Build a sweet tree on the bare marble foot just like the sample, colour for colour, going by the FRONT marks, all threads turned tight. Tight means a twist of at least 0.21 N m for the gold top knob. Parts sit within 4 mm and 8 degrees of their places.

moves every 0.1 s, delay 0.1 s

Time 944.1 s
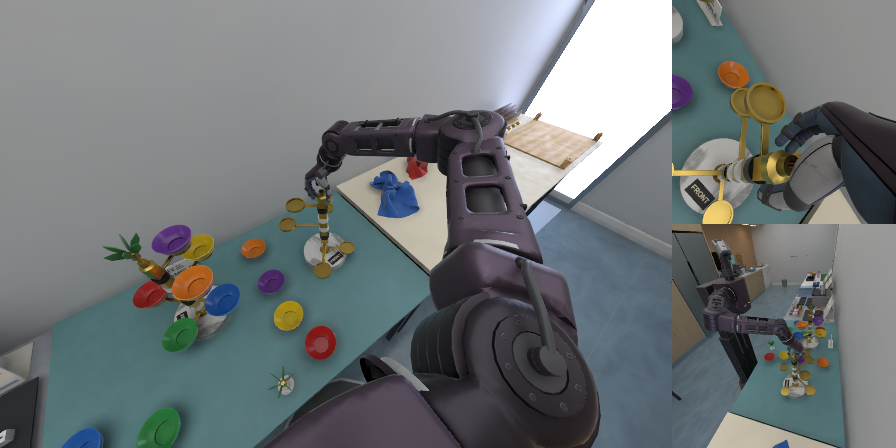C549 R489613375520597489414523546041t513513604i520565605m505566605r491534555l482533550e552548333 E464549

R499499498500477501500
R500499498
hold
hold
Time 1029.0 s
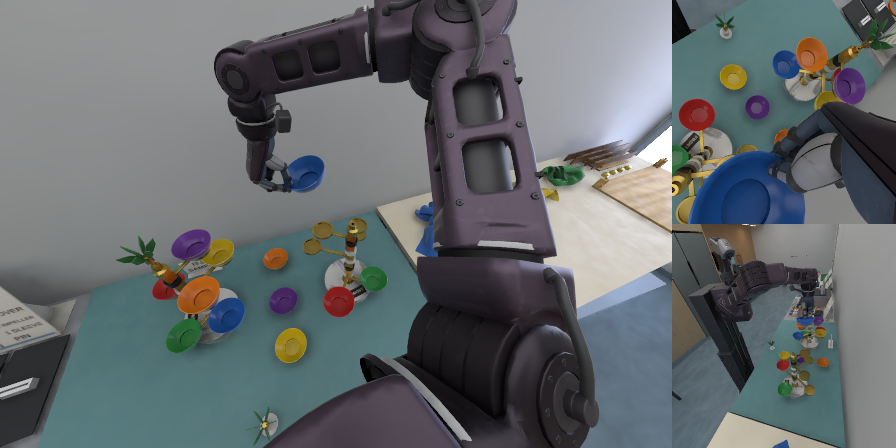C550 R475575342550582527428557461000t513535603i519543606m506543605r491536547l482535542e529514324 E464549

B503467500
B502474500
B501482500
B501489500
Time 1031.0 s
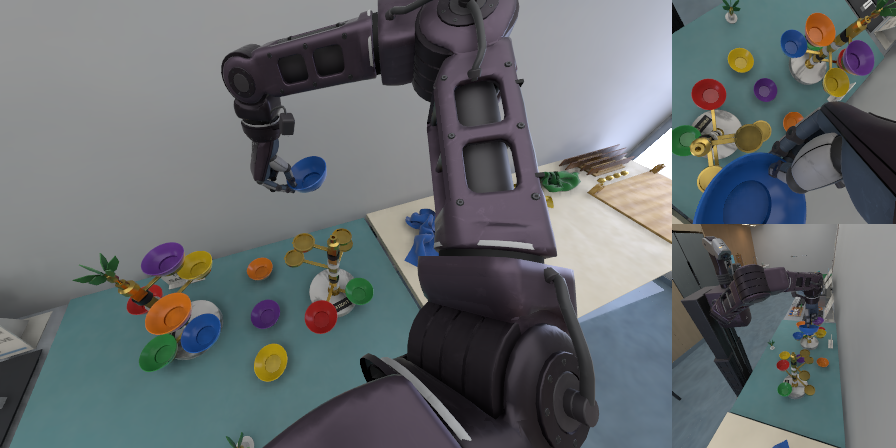C549 R478577344552582523425557467000t513535603i521542605m505543605r491536547l482535542e534515327 E464549

R529535524500527500500
R535540528500532500500
R538545530501535500500
R539545531501535500500e527535508
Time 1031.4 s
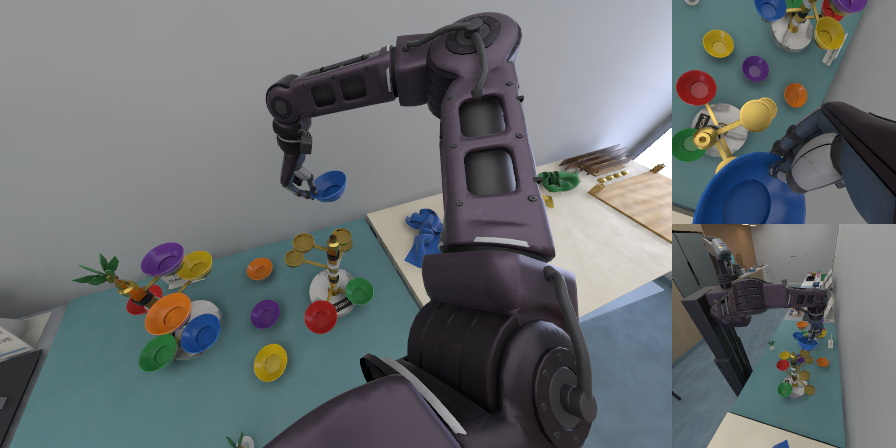C549 R488590352557582504418557493000t513535603i520543605m505543605r491536547l482535542e539521329 E464549

R539546531501535500500e528540507
R540545531500536500500e525542506
R540546531500536500500e522540503
R540545530501536499500e516536502
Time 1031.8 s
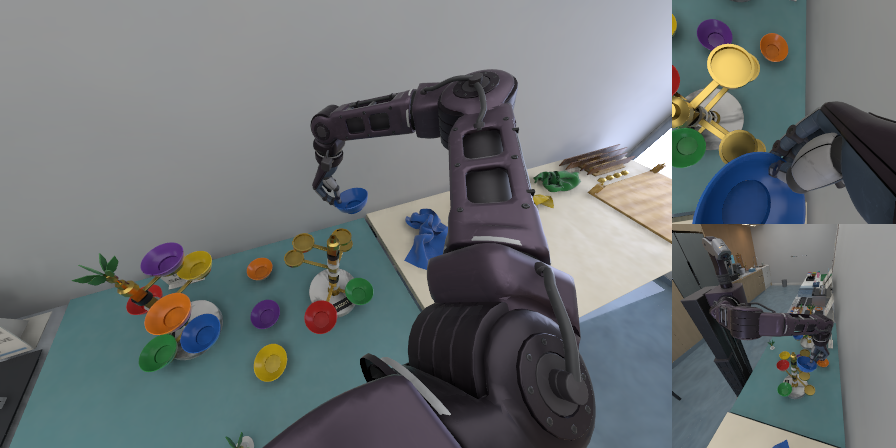C549 R502607363553582478424557530000t513535603i520543605m505543605r491536547l482535542e549535332 E464549

R541546530501536499500e512534501
R541545530501535500500e507531501
R538544529501534500500e502530502
R534543527501532500500e494528501
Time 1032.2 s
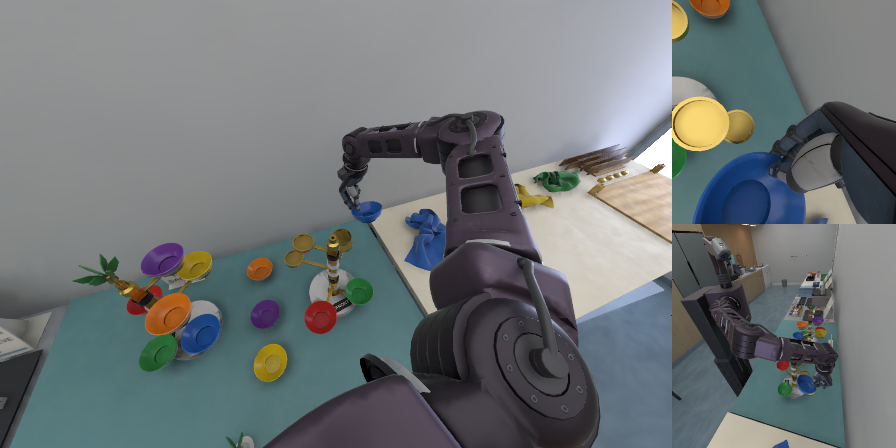C549 R517624374538582457445558560000t513535603i520543605m505543605r491536547l482535542e553548333 E464549

R522538519501527500500
R509533512501521500500
R492526502501513500500
R479520495501506500500
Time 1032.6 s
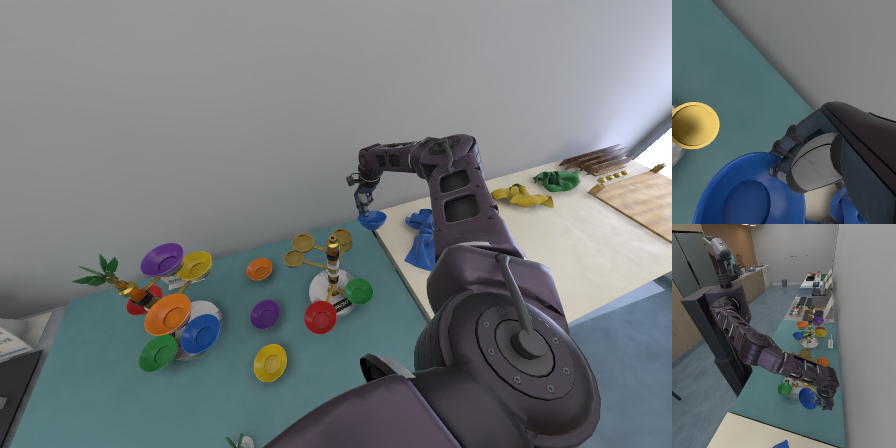C549 R524639381522581446468558575000t513535603i520543605m505543605r491536547l482535542e550558333 E464549

R473515490
R473511489
R479508491
R485505493t504529484i495484492m499483489
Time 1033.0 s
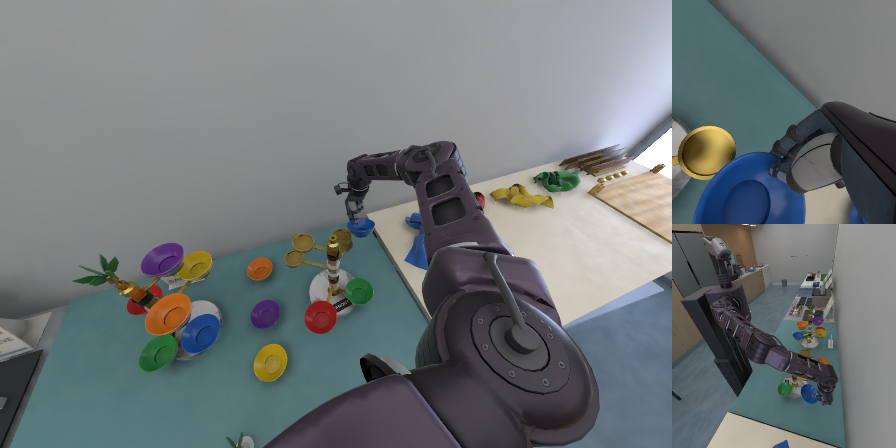C549 R515645378520582446471558576000t513535603i520543605m505543605r491536547l482535542e544561334 E464549

R492502496
R496500497
hold
hold
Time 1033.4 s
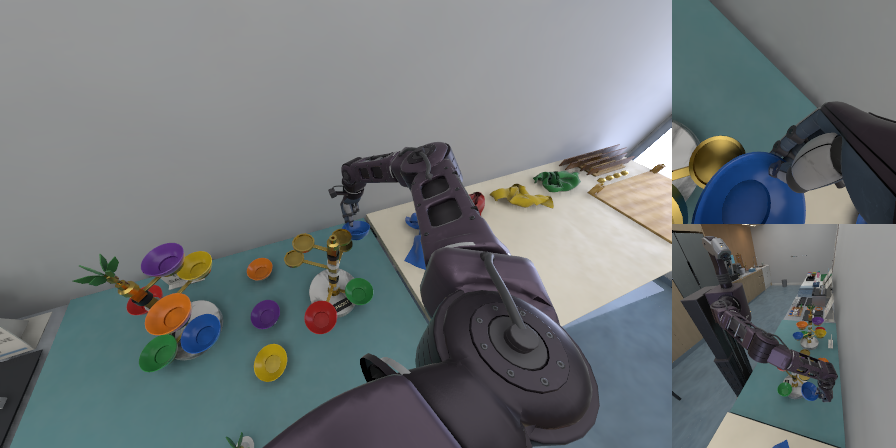C549 R512646377520582446471558576000t513535603i520543605m505543605r491536547l482535542e543562335 E464549

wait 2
R499499498502500501500
R497499497504500501500
R494500496507501502500
R491500495509501502500e512496498
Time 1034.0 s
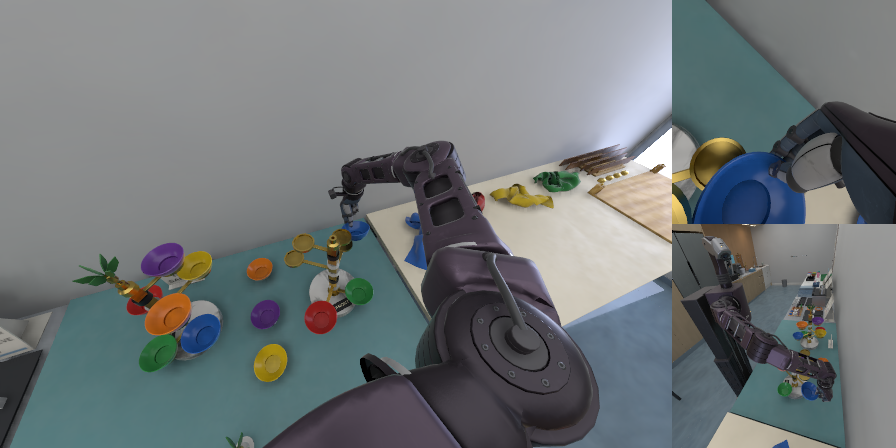C549 R512646376520584449470555578000t513535603i520543605m505543605r491536547l482535542e544561334 E464549

R490501494510500503500e516499496
R489501493511500504500e516499496
R488501493512500504500e514498496
R488501493512500504500
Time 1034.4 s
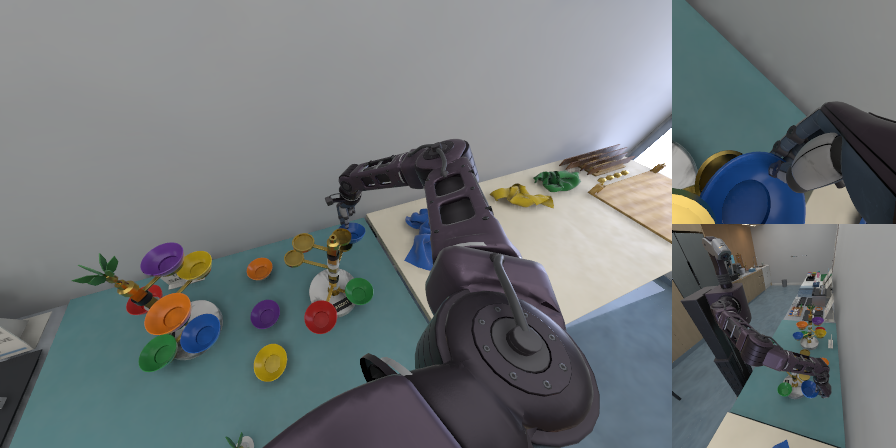C549 R508646375516590460469543585000t513535603i520543605m505543605r491536547l482535542e549560334 E464549

R489501494512500504500
R490501494511500504500
R491500495509500503500
R493500495506500503500
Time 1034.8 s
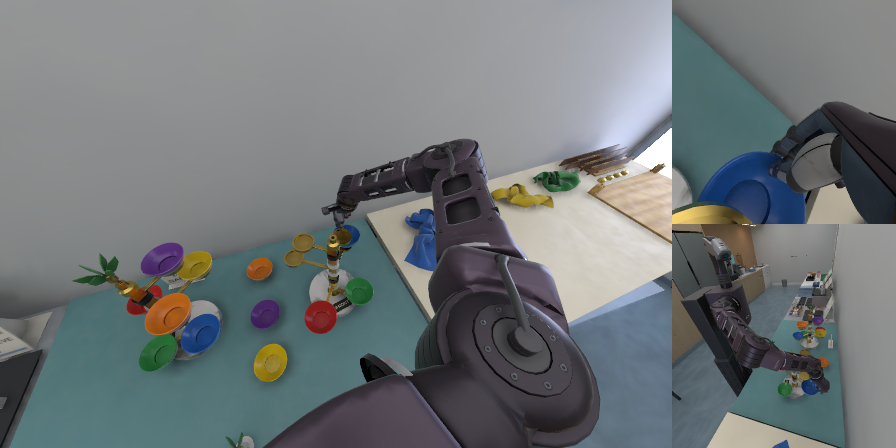C549 R504647374511596474467528590000t513535603i520543605m505543605r491536547l482535542e552559333 E464549

hold
hold
hold
R500501499502500497500
R499502498504500496500
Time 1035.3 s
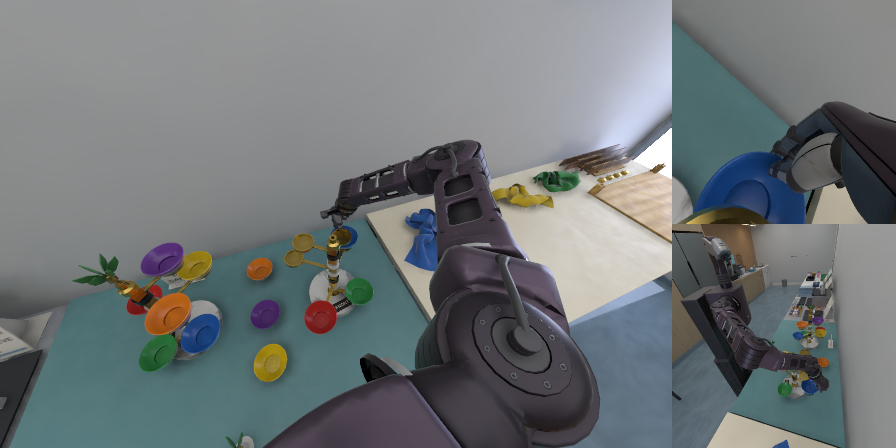C549 R502648373509597478466524591000t513535603i520543605m505543605r491536547l482535542e553559332 E464549

R499504498504500496500
R499505498
R500506499
R500506499
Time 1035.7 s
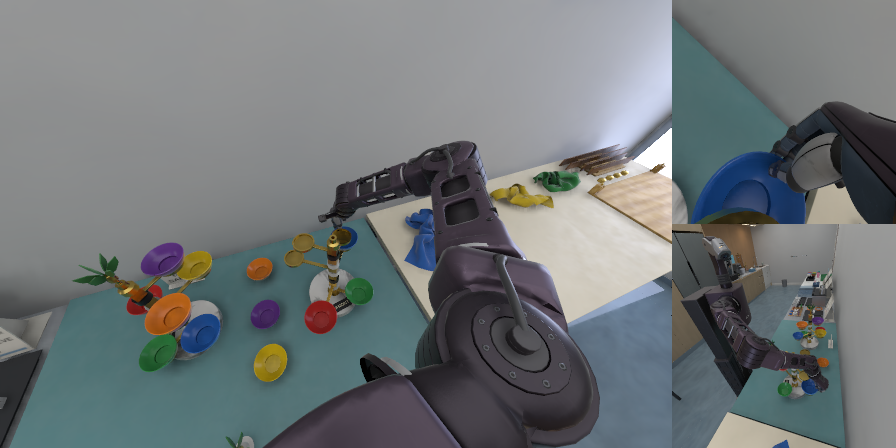C549 R503649373513597482467522592000t513535603i520543605m505543605r491536547l482535542e552560333 E464549

R500504499
hold
hold
hold
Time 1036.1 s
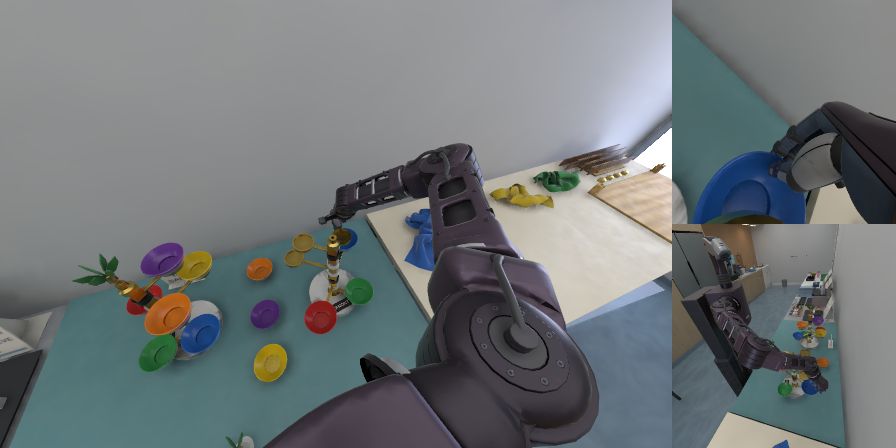C549 R503651373513597482467522592000t513535603i520543605m505543605r491536547l482535542e551561333 E464549

Rt502515494i498491496m500491495
Rt500499500i500499500m500499500
Rt500498500i500502500m500502500
Rt500497500i499505500m499504500
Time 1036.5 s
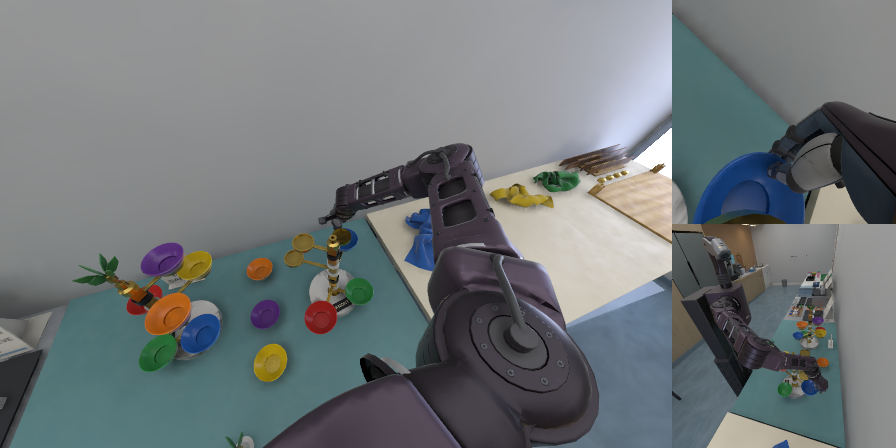C549 R503651373513597482467522592000t513533604i521543606m506544606r491536547l482535542e551561333 E464549

Rt500491500i500512500m500512499r500500501l500500501
Rt500485500i500515500m499515500r501497503l500499502
Rt500489500m500511500r500499504l501498505
Rt500495500r500499503l500499503
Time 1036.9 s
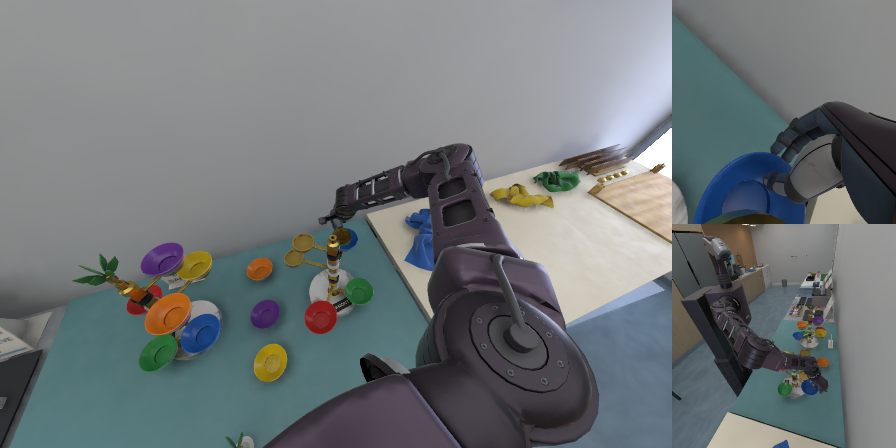C549 R503651373513597482467522592023t513522604i520556605m505557605r492534549l481534544e551561333 E464549

Rr500501504l500500502
Rl500500501
hold
Rr500500502l500500501
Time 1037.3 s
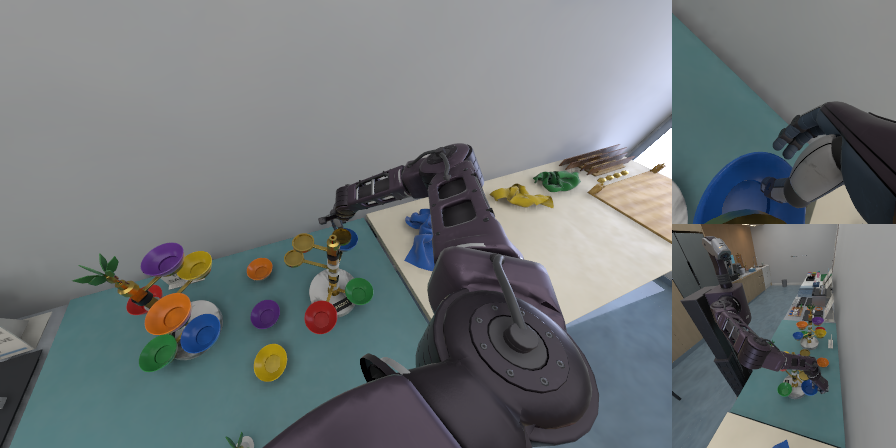C549 R503651373513597482467522592028t513519604i520560605m505560605r492535554l482533547e551561333 E464549

Rl500500501
Rl500500501
R499497500r500499501l501500501
R498493502l501500501
R496486505500499500500
R495479508l500500501e503496500
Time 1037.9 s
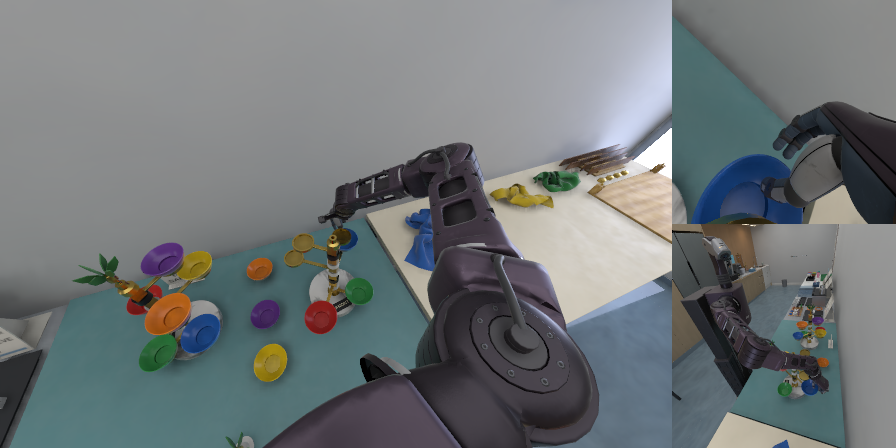C549 R502650374513597482467522592028t513519604i520560605m505560605r492534556l482533549e551561333 E464549

R492471505499497500500e504492500
R488463498499493499500e505486500
R483456486498487499500
R480452472497482499500
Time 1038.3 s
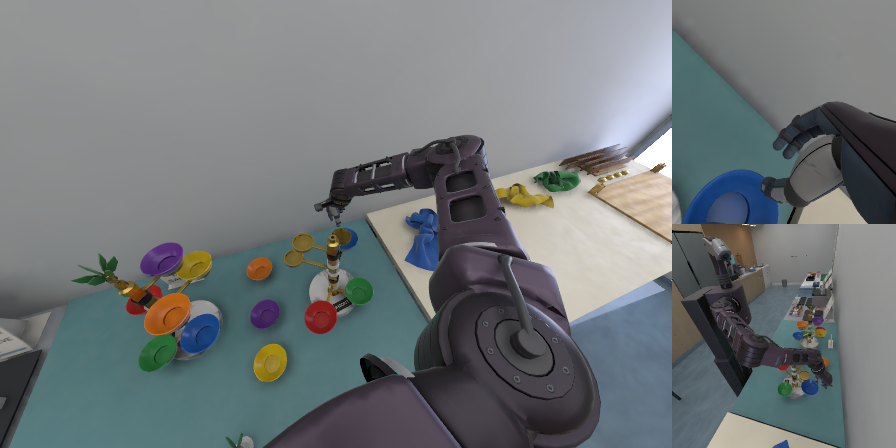C549 R499638375515597482462523590028t513519604i520560605m505560605r492534556l482533550e552557333 E464549

R477450461496479499500
R476450454496477498500
R474449451495475497500
R473449450495474497500e498474499
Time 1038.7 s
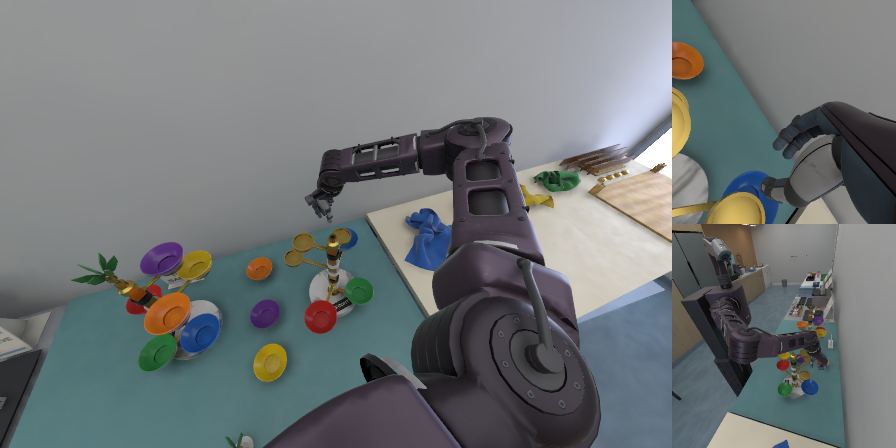C549 R491620362521596483440527575028t513519604i520560605m505560605r492534556l482533550e556549332 E464549

R473451449495474496500
R472456447496474496500
R471463444496472496500e477477503
R469473440496470495500e470477504
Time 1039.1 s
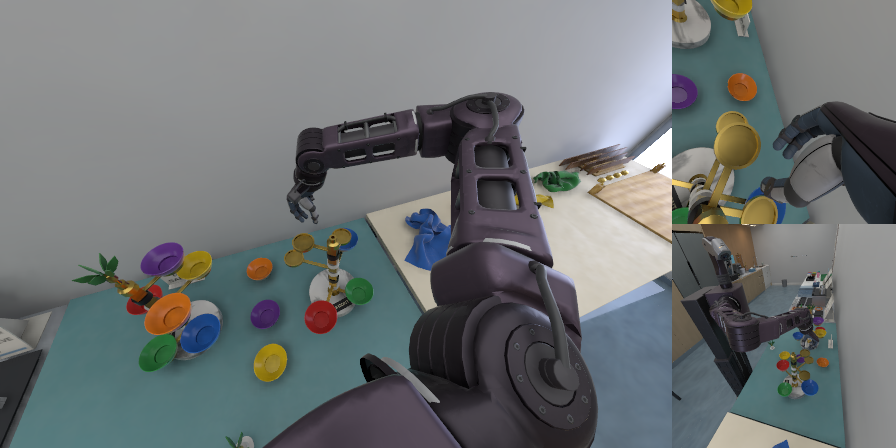C549 R482603343531594487420533550028t513519604i520560605m505560605r492534556l482533550e553541332 E464549

R467484437496468494500e460480505
R465493433496467494500e451486505
R466502434497467494500
R468511435498468494500
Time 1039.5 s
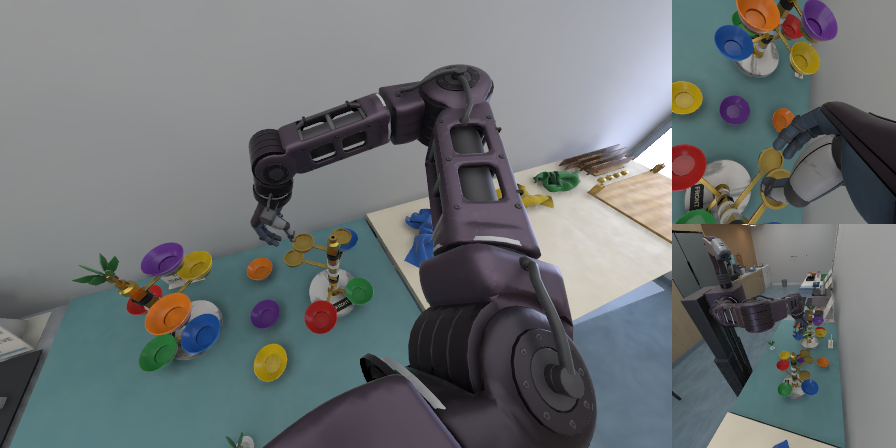C549 R470597321541591498410541514028t513519604i520560605m505560605r492534556l482533550e540533334 E464549

R471524441499471494500
R474536447499474495500
R477547455499478496500
R480556458499480497500
